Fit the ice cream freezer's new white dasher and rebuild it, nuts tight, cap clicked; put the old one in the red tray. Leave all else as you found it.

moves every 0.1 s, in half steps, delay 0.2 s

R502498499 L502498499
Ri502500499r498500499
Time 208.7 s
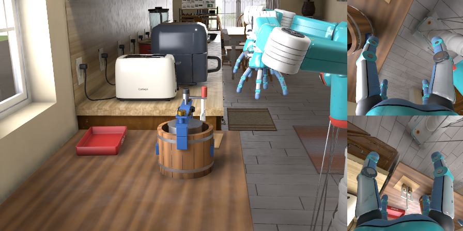C516 R577568644500600500464500407126t500427623i572500623m500572623r428500623e619524703 L569571567501600500537500593126t500573623i573500623m500427623r427500623e568529496

Ri509500496r491500496
Ri512500494r488500494
R503496500i519500488r481500488
Ri515500490r485500490
Ri511500492r489500492
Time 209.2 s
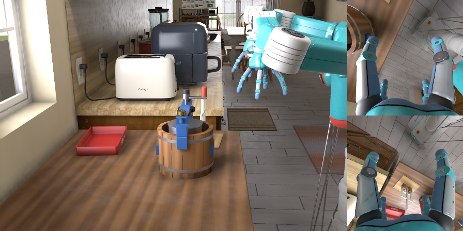C516 R577568644500600500464500407126t500427623i581500619m500572623r419500619e618524703 L569571567501600500537500593126t500573623i573500623m500427623r427500623e568529496

Ri507500495r493500495
hold
Rt500501500m500499500 Lt500499500i499500500m500501500r501500500
R502494499500504500500t500509500m500491500 L503484500500496500500t500491500i491500500m500509500r509500500
R501490502500512500500t500512500m500488500 L503462500500488500500t500488500i488500500m500512500r512500500
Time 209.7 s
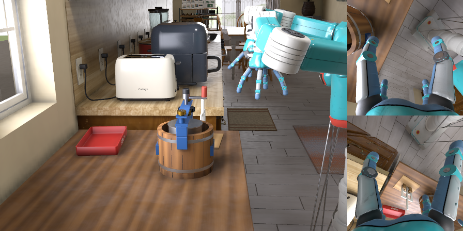C516 R577568644500600500464500407126t500427623i596500609m500572623r404500609e619524703 L569571567501600500537500593126t500573623i573500623m500427623r427500623e568529496

R502484503500522500500t500511500m500489500 L500444510501478502500t500489500i489500500m500511500r511500500
R504478505500530500500t500508499m500490499 L499436524500470503500t500492500i489500500m500511500r511500500
R502476506501534502500t500506500m500490500 L496448549498466501500t500494500i489500500m500511500r511500500
R502476506501536502500t500505500m500489500 L491468576500466500500t500495500i489500500m500511500r511500500e471476579
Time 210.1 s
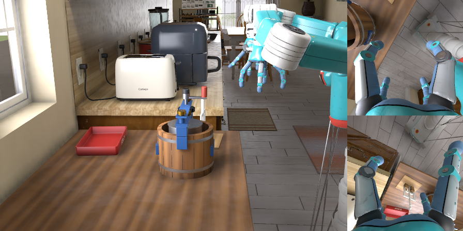C516 R577566644500600500456500410109t500439623i595500610m500561624r405500610e619523703 L569564568501600500528500596110t500561623i561500624m500439624r439500623e567526497

R503478508500536500500t500506500m500488500 L489486593500468500500t500495500i489500500m500511500r511500500e476468586
R505478509500536500500t500507500m500489500 L489494598501470502500t500494500i489500500m500511500r511500500e481472592
R505480509500536500500t500508500m500489500 L487496600501470502500t500492500i489500500m500511500r511500500e483484595
R506484511500536500500t500508500m500488500 L487496600502468499500t500491500i488500500m500512500r512500500
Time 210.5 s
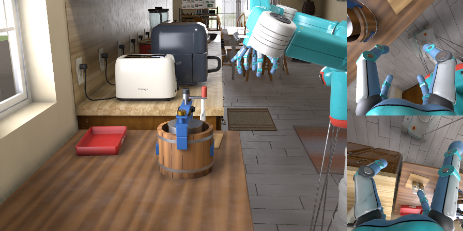C516 R578562645500600500434500425090t500446623i595500610m500549623r405500610e620519704 L567557583500600499503501600090t500554624i549500623m500451623r451500623e562519513

R504488512500536500500t500508500m500489500 L488496594502470499500t500491500i489500500m500511500r511500500
R506490513500536500500t500507500m500495500 L490498590501470502500t500492500i495500500m500505500r505500500
R506490513500536500500t500511500m500496500 L493498575501474502500t500489500i496500500m500504500r504500500
R508492514500536500500t500504499i501500499m500493498r499500499 L495496555501482502500t500495499i492500498m500508498r508500498
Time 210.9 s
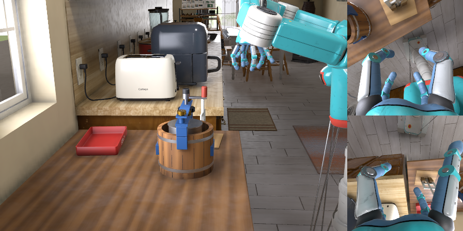C516 R578559648500600500415500447067t500456623i595500610m500536624r405500610e622517705 L563556605501600500479501598067t500544624i536500624m500464624r464500624e559517534

R508492514500536500500t500516496i499500501m500475491r501500501 L498496530501490502500t500484495i474500490m500526490r526500490
R506494513500534500500t500505500i501500499m500499500r499500499 L500498510t500496499i496500499m500504499r504500499
R506494513500534500500t500512497i500500499m500488496r500500499e513488510 Lt500486496i486500495m500514495r514500495
R507494515500536500500t500497502i502500498m500512504r498500498 Lt500503502i513500504m500487504r487500504
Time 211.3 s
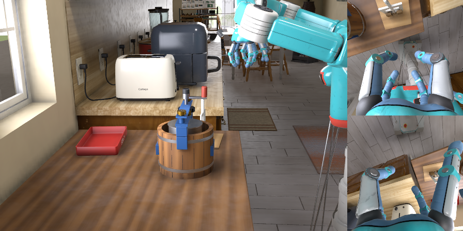C516 R580557652500600500403500476038t500469621i594500610m500521620r406500610e625515708 L562556618500600500465500594037t500530621i520500619m500480619r480500619e561516547

R508496517500536500500i503500497r497500497
R508498517500536500500t500495502i502500498r498500498
R507496518500536500500i502500498r498500498 L502496499
R508496517500536500500m500502500
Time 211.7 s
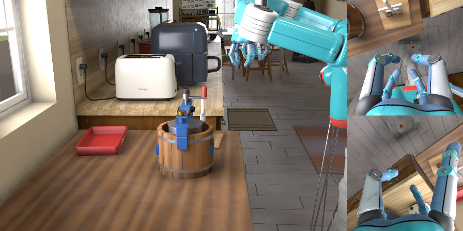C516 R581557655500600500400500503046t500469623i594500611m500528623r406500611e628513711 L562557618500600500465500594044t500530622i528500622m500472622r472500622e560516547

R507496515501536502500i502500498r498500498
R507498515501536502500
R507498515500536500500i502500498r498500498
R506498513500536500500i502500498r498500498
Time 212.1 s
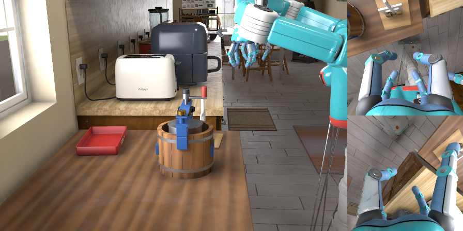C516 R582557659500600500404500527049t500469623i592500612m500531623r408500612e630513713 L562557618500600500465500594049t500531623i531500623m500469623r469500623e561516547

R506496511500534500500i502500498r498500498
R506496511500534500500
R505496509500536500500e510488503
R503498508500536500500
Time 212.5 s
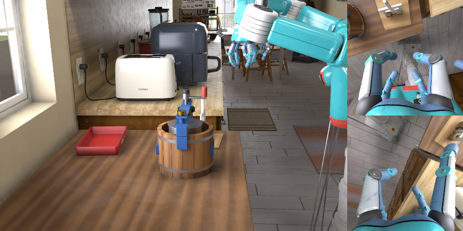C516 R583557662500600500417500555050t500469623i591500613m500531623r409500613e633512715 L562556618500600500465500594049t500531623i531500623m500469623r469500623e561516547

R502498503500536500500
R502498499500536500500
R498496494500536500500
R496496485500536500500
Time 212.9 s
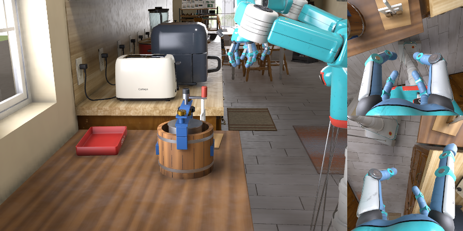C516 R583557664500600500435500576050t500469623i590500614m500531623r410500614e634510715 L562556618500600500465500594049t500531623i531500623m500469623r469500623e561516547

R493496475500534500500
R489498467500532500500
R490498472500526500500
R494498479501518502500
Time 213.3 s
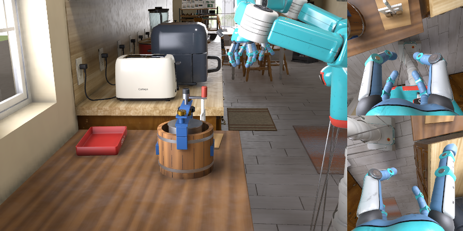C516 R581557660501600500458500591050t500469623i590500614m500531623r410500614e631508711 L562556618500600500465500594049t500531623i531500623m500469623r469500623e561516547

R497496487501510502500
R501496494500504500500
hold
hold
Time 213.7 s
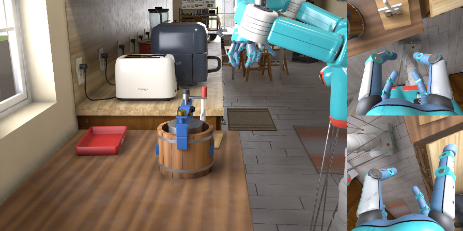C516 R580557656500600500469500595050t500469623i590500614m500531623r410500614e629508709 L562556618500600500465500594049t500531623i531500623m500469623r469500623e561516547

hold
hold
L504496499
R504494499 L504494499
hold
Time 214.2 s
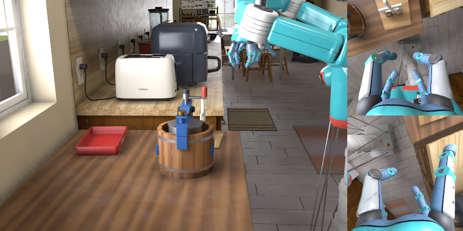C516 R580557656500600500470500595050t500469623i590500614m500531623r410500614e629508709 L562557618500600500465500594049t500531623i531500623m500469623r469500623e561516547

hold
R502498499
hold
B500500502
B500500508
B500500518
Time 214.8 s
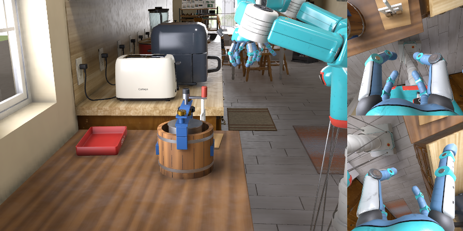C516 R580556656500600500470500595050t500469623i590500614m500531623r410500614e629507709 L562556618500600500465500594049t500531623i531500623m500469623r469500623e561516547

B500500528
R502496496 L502496496 B500501535
B500503541
B500504548
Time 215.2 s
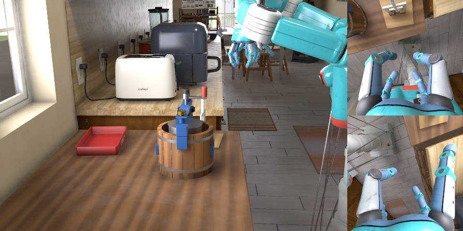C516 R577556652500600500465500594050t500469623i590500614m500531623r410500614e624507708 L561556614500600500461500592049t500531623i531500623m500469623r469500623e563516542

B500506554
L502498499 B500507560
R500498497 B500510564
B500512568
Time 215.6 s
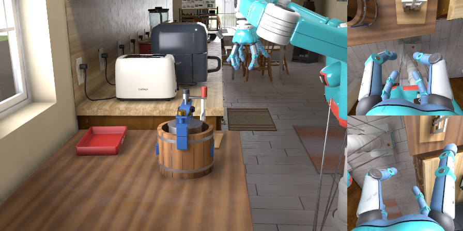C516 R571556640500600500452500588050t500469623i590500614m500531623r410500614e609507701 L560556599500600500448500585049t500531623i531500623m500469623r469500623e572516529

L499498498 B500515570
B500517572
B500520574
R500498500 B500523576
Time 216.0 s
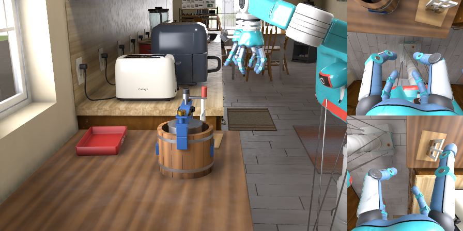C516 R563556617500600500432500574050t500469623i590500614m500531623r410500614e582507684 L563556575500600500428500570049t500531623i531500623m500469623r469500623e594516508

B501526577
L502498499 B503529578
R500498497500498500500 B504531576
B505534567
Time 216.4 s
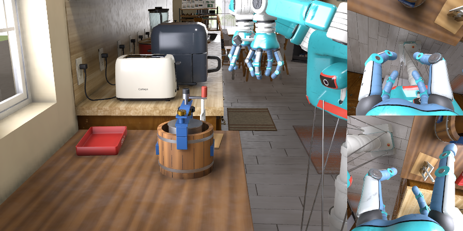C516 R561556597500600500419500558050t500469623i590500614m500531623r410500614e568507669 L569556556500600500416500554049t500531623i531500623m500469623r469500623e611516498

B505537558
B505540550
L498498501 B505542543
R501498502 B505544536
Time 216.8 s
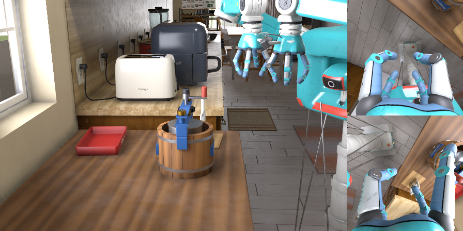C516 R563556569500600500405500532050t500469623i590500614m500531623r410500614e549508638 L583556532500600500404500528049t500531623i531500623m500469623r469500623e642516488

B504546527
B503548520
B502550516
R502496503 B501551514
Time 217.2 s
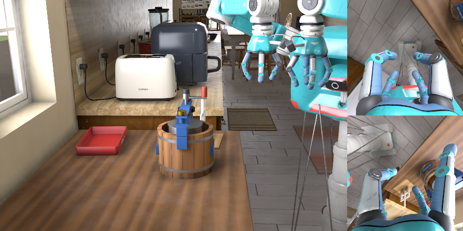C516 R567556555500600501402500518050t500469623i590500614m500531623r410500614e543508624 L591556521500600500401500514049t500531623i531500623m500469623r469500623e653516486

B501552509
R502496503500502500500 B501552508
R503498500 B503553499
B511554494
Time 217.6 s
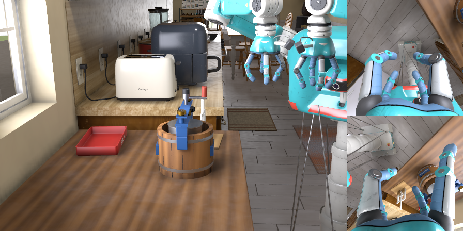C516 R568556549500600500401500512050t500469623i590500614m500531623r410500614e541507617 L595556517500600500400500508049t500531623i531500623m500469623r469500623e659516486

B523554484
B533554480
R494500499 L494500499 B542553479
B551552479
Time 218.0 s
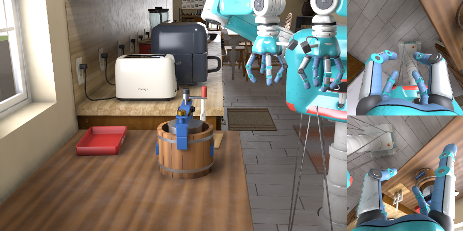C516 R566556543500600500400500510050t500469623i590500614m500531623r410500614e536508608 L594556511500600500400500504049t500531623i531500623m500469623r469500623e659516482

B557551479
B561550478
B564549478
B563548478
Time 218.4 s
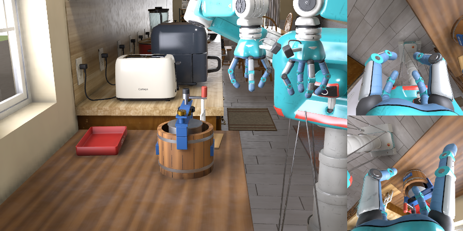C516 R548556524500600501400500509050t500469623i590500614m500531623r410500614e516508588 L576556493500600500400500504049t500531623i531500623m500469623r469500623e639516461

B560547478
B555546477
B548545477
B539544477
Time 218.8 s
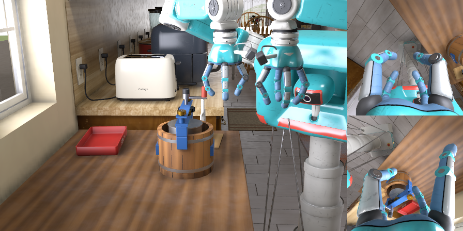C516 R531556506500600501400500509050t500469623i590500614m500531623r410500614e501508573 L559556475500600500400500504049t500531623i531500623m500469623r469500623e625516447

B528544477
B516544476
B506544474
B501544467
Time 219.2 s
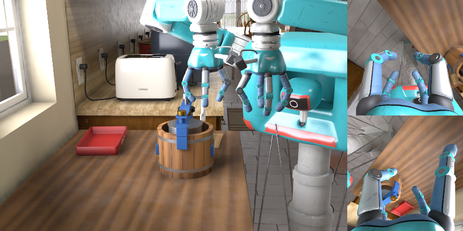C516 R519557494500600501400500509050t500469623i590500614m500531623r410500614e490507560 L547556463500600500400500504049t500531623i531500623m500469623r469500623e613516434

B499542472
B498540478
B498539465
B498538457
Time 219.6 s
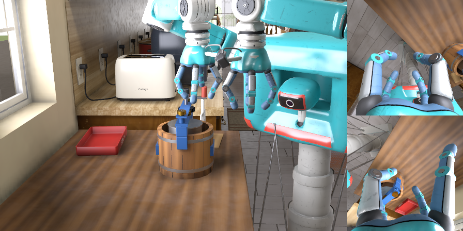C516 R515556501500600500402500518050t500469623i590500614m500531623r410500614e492508572 L540556468500600500401500513050t500531623i531500623m500469623r469500623e600516433

L498496507 B498535455
B499534445
R500498500 B499532435
B499530428
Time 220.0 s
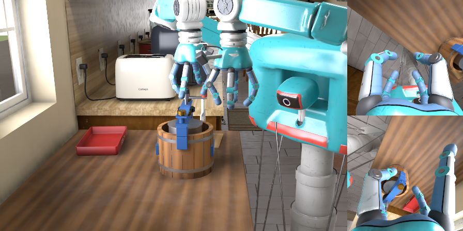C516 R511556516500600500406500533050t500469623i590500614m500531623r410500614e499508590 L530556479500600500404500528050t500531623i531500623m500469623r469500623e583516436

B499526433
L502498499 B500523434
B501521431
B502519429
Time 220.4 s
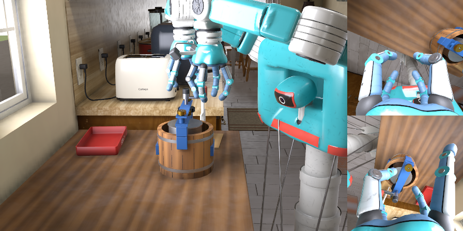C516 R508556536500600500414500551050t500469623i590500614m500531623r410500614e509508608 L520556496500600500412500547050t500531623i531500623m500469623r469500623e566516441

R500498503 B502516433
B502514440
B503511448
B504509456
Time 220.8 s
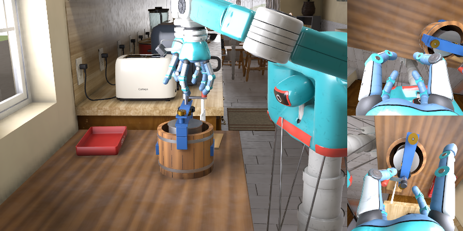C516 R509556556500600500427500568050t500469623i590500614m500531623r410500614e526508627 L512556515500600500423500564050t500531623i531500623m500469623r469500623e546516452

B504508463
B503507473
R502496499 B503505485
L506496498
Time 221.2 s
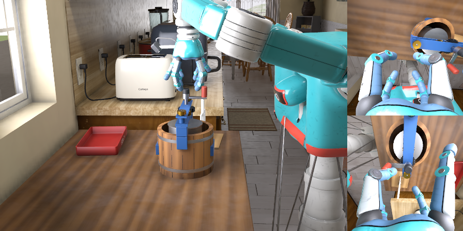C516 R511556568501600500436500577050t500469623i590500614m500531623r410500614e537508636 L509556527500600500432500573050t500531623i531500623m500469623r469500623e535516460

hold
R502498499
hold
hold
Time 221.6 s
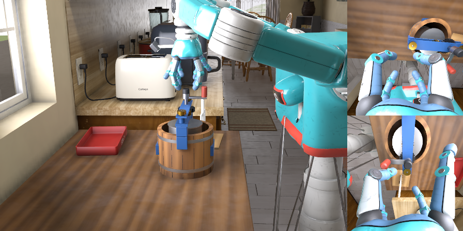C516 R511556571501600500438500578050t500469623i590500614m500531623r410500614e539508638 L508556529500600500434500575050t500531623i531500623m500469623r469500623e532516462

R501498502t500501500i506500495m500499500r494500495 L500498503 B500500500
R498504517500504500500t500505500m500495500 L491504517500504500500t500496500i496500500m500504500r504500500
R496514531498508501500 L484514531500508500500
R498532527498506501500t500505500i503500497m500495500r497500497 L484532531500508500500t500496500i496500500m500504500r504500500
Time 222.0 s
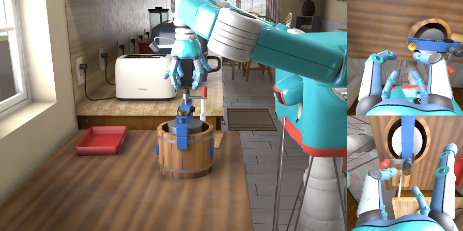C516 R511556571501600500438500578049t500469623i591500613m500531623r409500613e539508638 L508556529500600500434500575050t500531623i531500623m500469623r469500623e532516462

R500548516501504502500t500504499m500494498 L488548520500506500500t500496500i496500500m500504500r504500500
R501554504t500514495i499500501m500481492r501500501 L495556507t500492497i488500496m500512496r512500496
R503552500500500500500t500504499i502500498m500494498r498500498 L500556500t500498500i498500500m500502500r502500500
R503544500t500509496i500500499m500487495r500500499 L503548500t500491497i487500495m500513495r513500495
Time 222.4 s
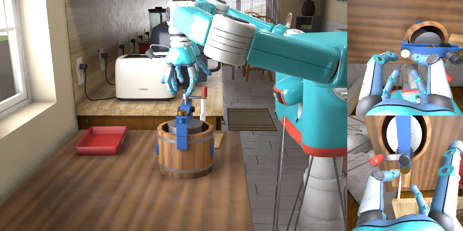C516 R510565576500600500442500581036t500475623i594500611m500524622r406500611e538513643 L504565535500600500438500579039t500526623i526500623m500474623r474500623e529521468

R502534499t500493503i503500497m500509504r497500497 L503536500t500503502i503500502m500497502r497500502
R502518499 L503520500t500503502i504500502m500496502r496500502
Ri503500497r497500497 Lt500505502
Ri503500497r497500497
